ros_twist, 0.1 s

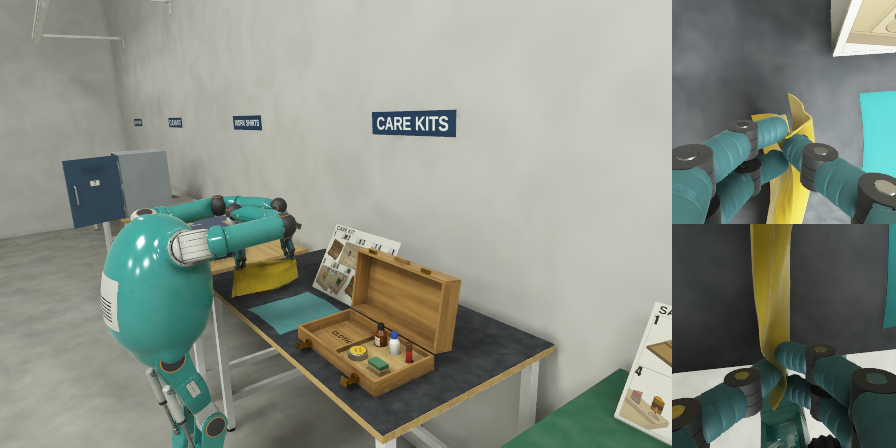R 305 3 146, 0 0 -100, -21 -98 0, 0, tips 0 -10 146, 12 3 147, -12 5 147. L 533 -52 147, 16 -4 -99, -22 -97 1, 0, tips 0 8 147, 12 -6 148, -12 -4 148. Base. Camera -607 -1668 775, 64 73 -24, 74 -67 -4

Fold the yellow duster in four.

right_twist: {linear: {x: 0.024, y: 0.099, z: -0.058}, angular: {x: -0.09, y: 0.00, z: 0.00}}
right_gripper: {position: 0.000}
right_thumb: {thumb_x: 0.000, thumb_y: 0.000, thumb_z: 0.000}
right_index: {index_x: 0.000, index_y: 0.000, index_z: 0.000}
right_middle: {middle_x: 0.000, middle_y: 0.000, middle_z: 0.000}
left_twist: {linear: {x: 0.020, y: 0.099, z: -0.057}, angular: {x: -0.09, y: 0.09, z: 0.00}}
left_gripper: {position: 0.000}
left_thumb: {thumb_x: 0.000, thumb_y: 0.000, thumb_z: 0.000}
left_index: {index_x: 0.000, index_y: 0.000, index_z: 0.000}
left_middle: {middle_x: 0.000, middle_y: 0.000, middle_z: 0.000}
cmd_vel: {linear: {x: 0.000, y: 0.000}, angular: {z: 0.00}}
